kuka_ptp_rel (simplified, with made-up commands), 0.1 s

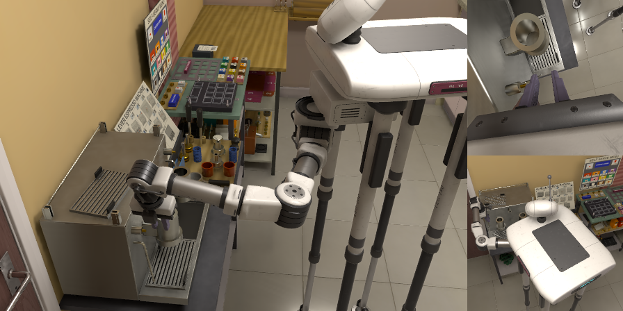R joints -69 93 80 88 72 100 88, 722 183 320, -10 -25 -96, -94 35 1, 24. Torso joints 689. Base. Camera 651 1141 1211, -11 -81 -57, -99 14 0

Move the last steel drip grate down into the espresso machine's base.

PTP_REL {A1 2.33, A2 2.93, A3 0.68, A4 -3.89, A5 -2.30, A6 0.43, A7 1.06}
